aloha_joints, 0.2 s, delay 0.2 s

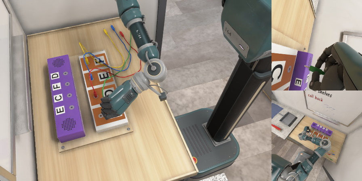R joints 88 23 -114 114 10 -79 45, 571 9 103, 66 -47 -58, 62 78 6, 1, tips 18 34 106, 19 56 108, 7 45 64, -10 42 57, -22 41 52. Torso joints 726. Base. Camera 618 459 824, -20 -54 -82, -94 35 -1
[1.530, 0.404, -1.987, 1.982, 0.181, -1.375, 0.785, 0.01, 0.018, 0.034, 0.106, 0.019, 0.056, 0.108, 0.007, 0.045, 0.064, -0.010, 0.042, 0.057, -0.022, 0.041, 0.052, 0.726, 0.000, 0.000, 0.000]

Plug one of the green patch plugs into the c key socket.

[1.508, 0.398, -2.092, 1.900, 0.050, -1.299, 0.720, 0.01, 0.019, 0.037, 0.105, 0.019, 0.053, 0.106, 0.007, 0.045, 0.064, -0.010, 0.042, 0.057, -0.022, 0.041, 0.052, 0.724, 0.000, 0.000, 0.000]
